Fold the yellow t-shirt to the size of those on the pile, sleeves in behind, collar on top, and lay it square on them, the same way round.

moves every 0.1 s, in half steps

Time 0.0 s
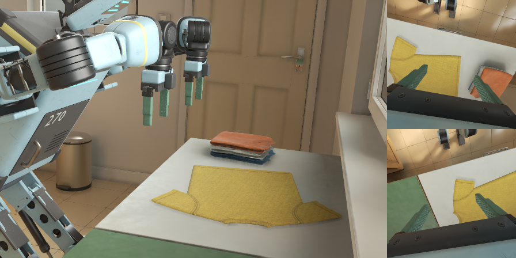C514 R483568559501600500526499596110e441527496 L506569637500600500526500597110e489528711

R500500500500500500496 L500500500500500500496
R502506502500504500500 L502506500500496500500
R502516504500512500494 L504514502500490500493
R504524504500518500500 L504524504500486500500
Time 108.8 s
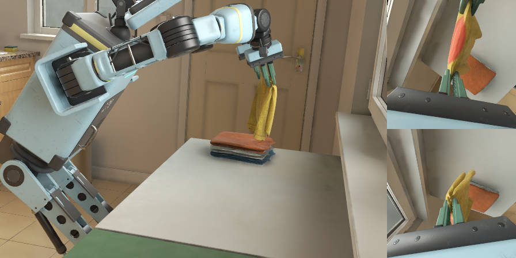C514 R570553649536591522408539490008e493516587 L567552683538591484408538494007e508528755

R531502527499520485500 L555500530501522486500
R533504528499518485500 L556502526499522485500
R533506528499518485500 L558506525499520485500
R533508526499518485500 L558508525499518485500
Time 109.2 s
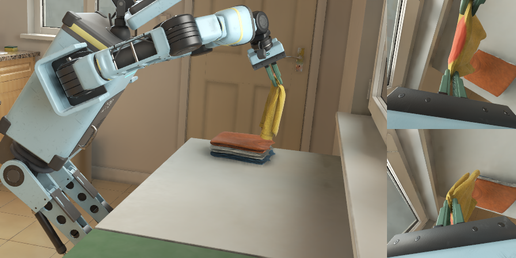C514 R577554655548586515412548503008e495516595 L580553689545587477412547509007e508532758

R536508524499518485500 L557510523499518485500
R536510524497516487500 L555510520499518487500
R534512524497514487500 L551510519497516487500
R532512521497512487500 L550512517497514487500
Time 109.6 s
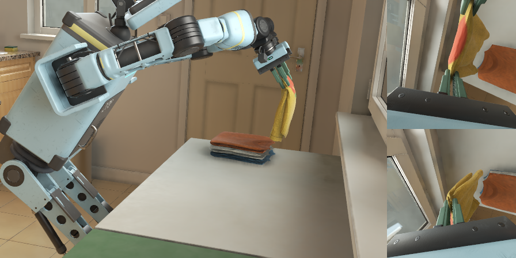C514 R584556661558581507419557512008e497517605 L592555694549582470419556519007e509536758

R531510519496512489500 L546510516497512487500
R525508516496510491500 L538508512498510489500
R514504509497506493500 L523504507499506494500
hold
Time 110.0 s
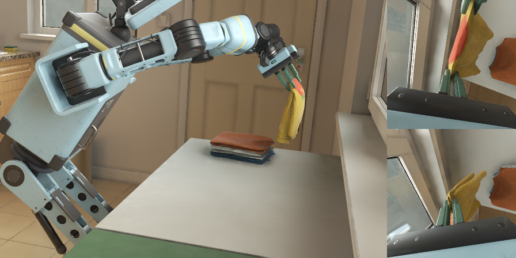C514 R590558664563578501423562516008e497519613 L600557697552578464425562524007e510539757

R500500498
hold
L500500502
hold
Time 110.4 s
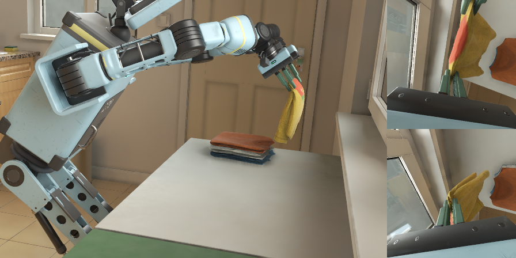C514 R590558664563577500424562516008e497520613 L600557697552577464425562524007e510539757

hold
hold
hold
hold
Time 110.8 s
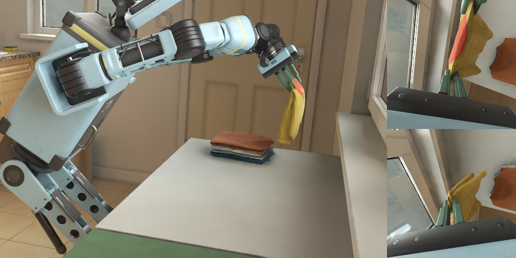C514 R590558664563577500424562516008e497520613 L600557697552577464425562524007e510539757

hold
hold
hold
hold
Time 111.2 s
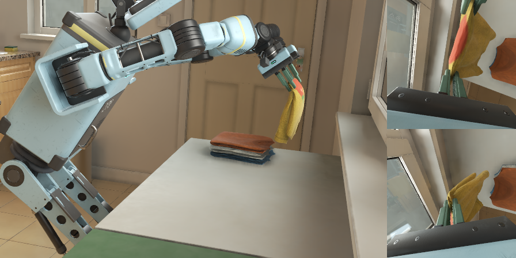C514 R590558664563577500424562516008e497520613 L600557697552577464425562524007e510539757

hold
hold
hold
hold
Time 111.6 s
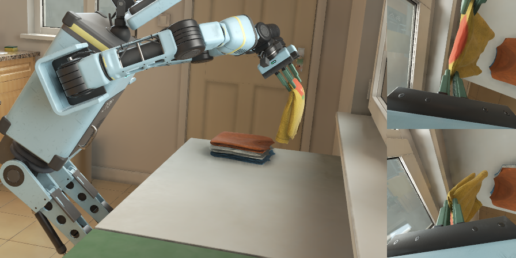C514 R590558664563577500424562516008e497520613 L600557697552577464425562524007e510539757

hold
hold
hold
hold
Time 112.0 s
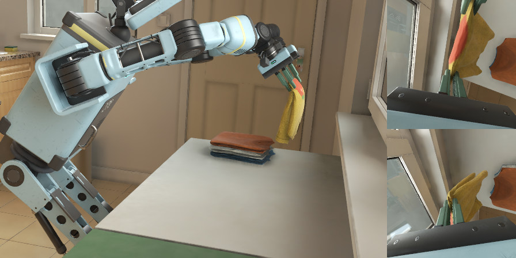C514 R590558664563577500424562516008e497520613 L600557697552577464425562524007e510539757

hold
R502514500 L500514500
R502528500500498500500 L502528500e498508508
R502536500 L503536503
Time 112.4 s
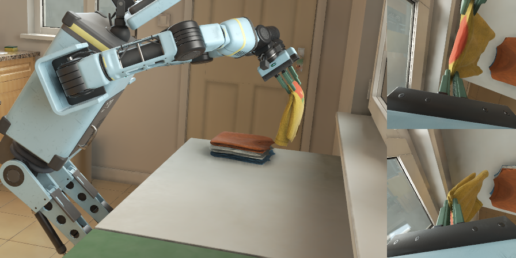C514 R590561664563578501423562516008e498521612 L600560697552577465425562524007e510540758

R502532500 L502532500
R502534500498498500500 L500534500
R502534500 L500534502
R502532500 L502532502
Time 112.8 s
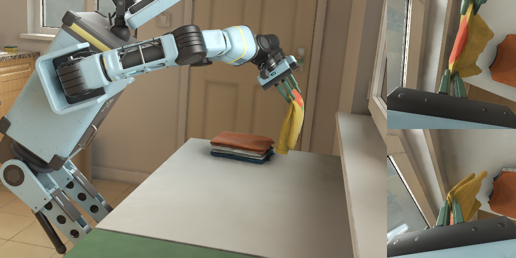C514 R591568664563578501423562514008e499524612 L601568697553577465425562523007e510543759

R500530502500498500500 L500532502
R497528503 L495528503500498500500
R491526502498498500500 L490526506
R476522505498496502500 L476524507500500502500
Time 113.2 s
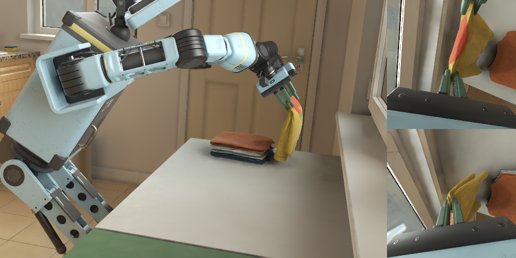C514 R590575665563578501423562512008e500526611 L600574698553577465425562523007e509547762

R463518510e497486487 L463518512501500504500
R459510511502498502500e494478489 L456508513
R457504511 L454504513
R457502511500500502500 L454504513502500502500
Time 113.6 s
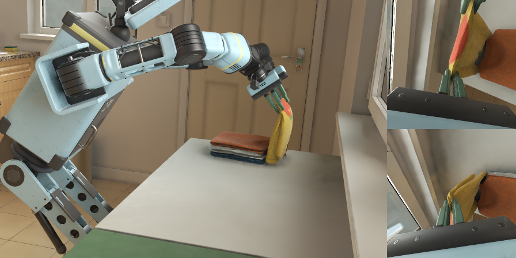C514 R581577667562579503422561511008e499522608 L591577700552578466424560523007e506548770

R454504513498498502500 L454504513
R452504512 L454504513500500502500
R452506512500498502500e503504486 L456504513500500502500
R456508515499498504500e521560470 L459506511
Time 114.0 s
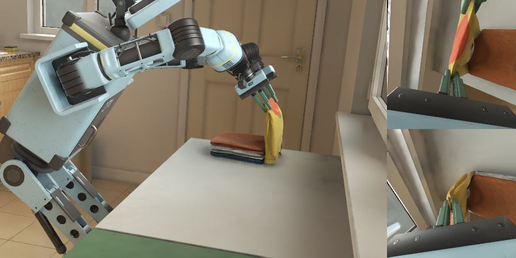C514 R571578670561579503421561509008e498520605 L581578703551579466423559523007e501548778

R465508511e528588467 L463510508
R468510505500500500500e522584476 L465512509
R463512510e516580485 L461514510500500502500e488500516
R456516513e511582494 L456516513e480504526
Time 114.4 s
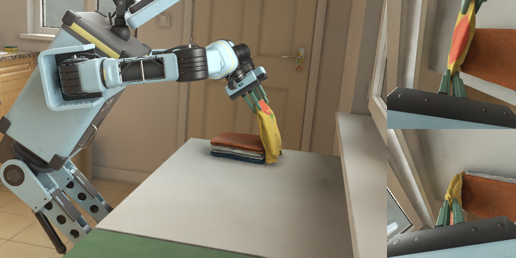C514 R563581673560580503420560508008e502538599 L572580705550580466422558523007e497549784

R457516511500498500500e508574500 L456518513e478504526
R459518511e503566503 L457518511502502502500
R461520510e502560511 L459520510
R461524510498498502500e499558512 L463524510
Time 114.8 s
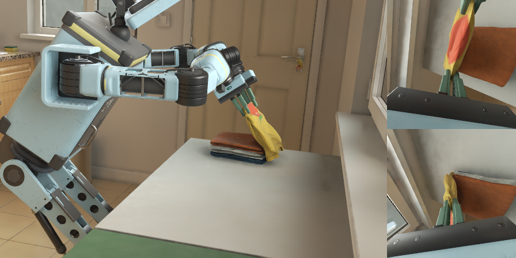C514 R554585675560580503420559508008e503553599 L563584708549580467422558523007e492550790

R465524511e497554512 L465526511500500502500
R467526509e495550511 L467526511
R468530507500500502500e494548509 L467530509
R470530508500498502500e492546508 L470530508
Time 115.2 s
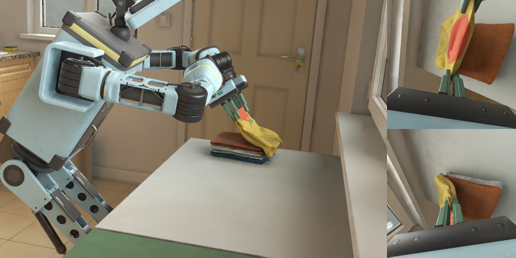C514 R546591677559581503419558506008e503565602 L556591711549581466421557523007e488552794

R472528508e492544508 L472528508502500502500
R472528508e492540510 L472528506
R472526508498498500500e492536510 L474526507
R474524509e490534510 L474524509
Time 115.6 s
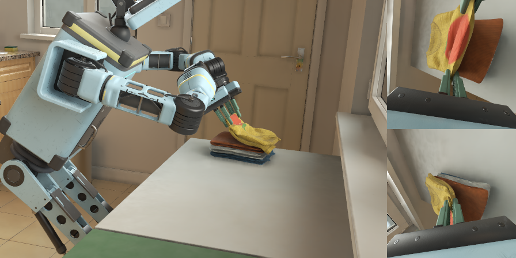C514 R540597679558581503419558505008e501574604 L550597712548581467421556523007e484554797

R476524507e490532508 L474524509
R478524506e490530506 L478524507
R478524506500498502500e490528506 L478524506
R478520506e490524506 L480520506
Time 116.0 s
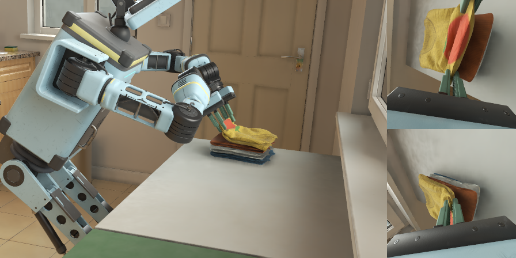C514 R535603681558582504418558504008e498581605 L544602714548581467421556523007e481556800

R480518506498498500500e490524506 L481518504
R485516505 L485516505
R493506503
hold
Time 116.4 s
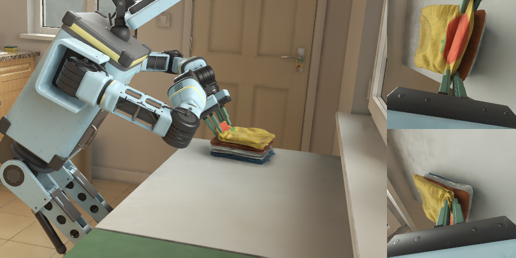C514 R532605682558581503419558502008e497584607 L541605715548581467421556523007e479557801

R498500500
hold
hold
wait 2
R500500500500500500507 L498500502500500500507
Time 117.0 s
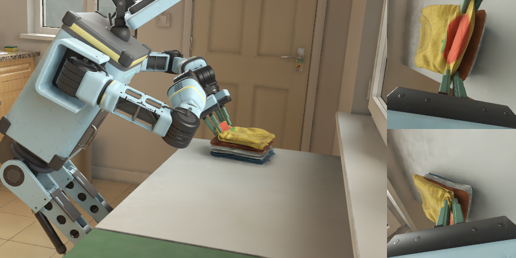C514 R531605682558581503418558502008e497584607 L541605715548581467421556523007e479557801

R498500502500498500514 L495500503500500500514
R496500501498498500500 L495500503
R496500501498498500506 L496498501500500500507
R496498501 L496498501
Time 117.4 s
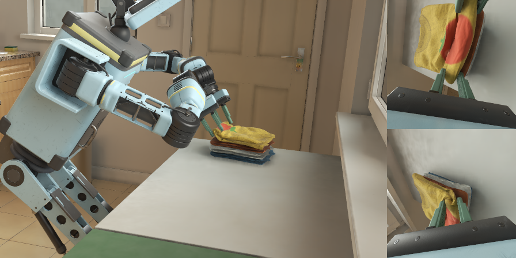C514 R531605682558581504419558501028e497584607 L540605715548581467421556523028e478557802

R494498501 L495498503
R488492499499498504500 L490492506501500504500
R484484501499496506500 L484484509503500507500
R482480500501496506500 L482482508503500507500
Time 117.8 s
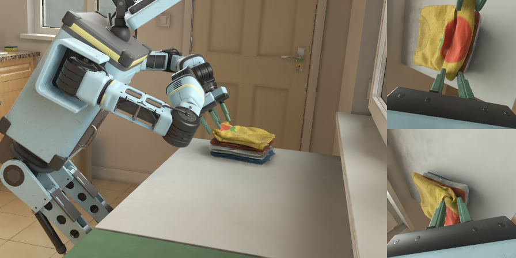C514 R528603682556583504417556499028e497583607 L538603717545583468419553524028e477556803

R480482500500496508503 L482482508502500509503
R482482500498496508500 L484482509502500509500
R482480500498496508500 L484482509502500509500
R479482502501496506500 L482482508500500508500
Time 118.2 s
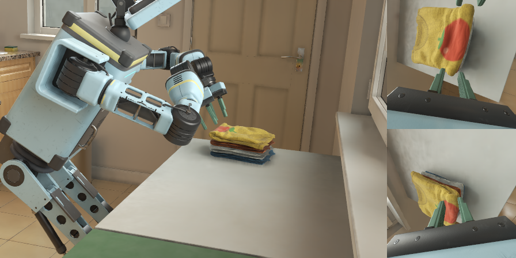C514 R524599682550586506414551496031e498582608 L534599719540586469416548525031e476554804

R480482498501496506505 L483482511503500507504
R486486489496492507500 L492484510503500507500
R493488476496490507505 L497488512502498509505
R495490464496486507500 L501488515502496509500
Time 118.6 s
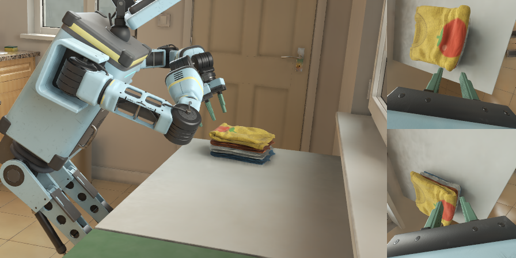C514 R521596679545589508412546490041e498581607 L532595722535589471413542524040e475552804

R493490458494484507505e506482454 L501486515504496509505
R491486455494482509500e510462447 L500484518504496511500
R490486451492480510507e507458438 L500482520504496511507
R491486445491478512500e503452429 L500480520503496513500
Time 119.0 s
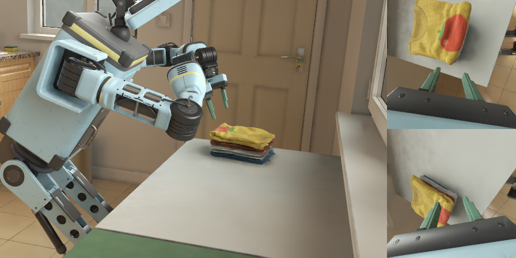C514 R518593668538592509411539474053e499575595 L532592726529592475409535523052e475550804

R490484443491476512507e500442426 L499480522505496513507
R488482440493476513500e494436425 L499478522505496513500
R489482438493476513506e488436426 L499478524505496513506
R488482440491476512500e484438431 L499480524505496513500
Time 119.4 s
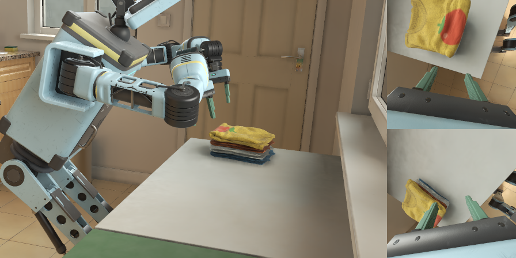C514 R516589655527596510415529456066e498562578 L532587731520596479405524521065e476548804

R488482442491476512506e481452438 L501480523505496513506
R490484443493478513500e478472450 L501480523505494513500
R491484447493480513505e478476452 L500480520503494513505
R492486451494480511500e479476463 L498484518504496511500
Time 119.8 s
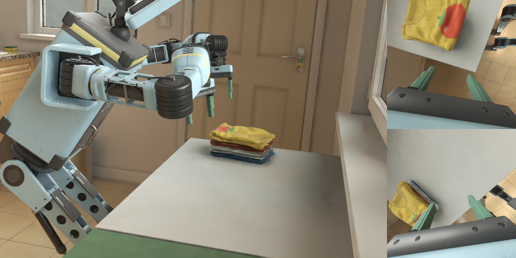C514 R513585643517598509421519441077e493553566 L532582735511598482403514518076e477546803

R493486456494482509503e481478467 L499484516504498509503
R494488462494486507500e483482474 L499486514502498509500
R494490470495488505500 L499488512503498507500
R496496483 L500494508
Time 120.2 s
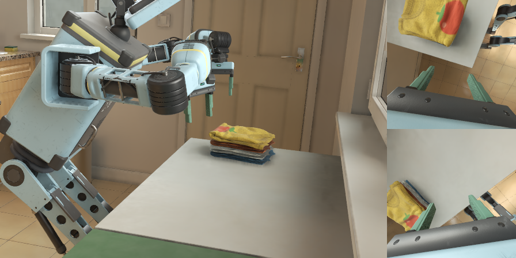C514 R512583635511599507427513433080e489550560 L532580738505599485402508517079e478545802

R499500494500498502500
hold
hold
hold
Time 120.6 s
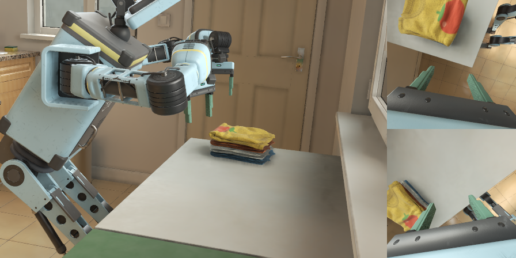C514 R512583635511599507427512432080e489550560 L532580739506599485402508517079e478545802

hold
hold
hold
hold
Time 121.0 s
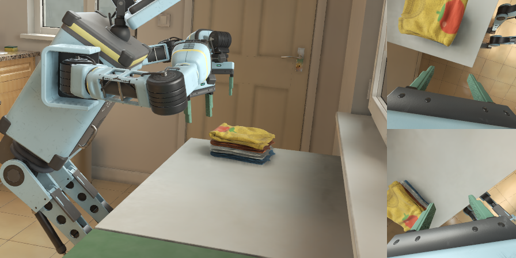C514 R512583635511599507427512432080e489550560 L532580739506599485402508517079e478545802

hold
hold
hold
hold
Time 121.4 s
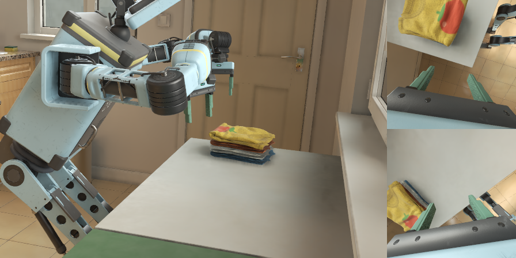C514 R512583635511599507427512432080e489550560 L532580739506599485402508517079e478545802

done
